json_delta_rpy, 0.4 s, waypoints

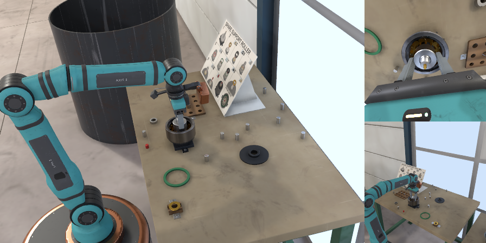R 507 34 105, 0 0 -100, 0 100 0, 55. Base. Camera 344 -1288 1063, 10 80 -59, 98 -20 -10

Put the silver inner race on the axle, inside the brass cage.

{"arm": {"position": {"x": -0.1, "y": 0.0, "z": -13.0}, "rotation": {"roll": 0.1, "pitch": 0.0, "yaw": 0.0}, "grip": 0.41}, "base": {"forward": 0.0, "left": -0.2, "turn_left": 0.0}}
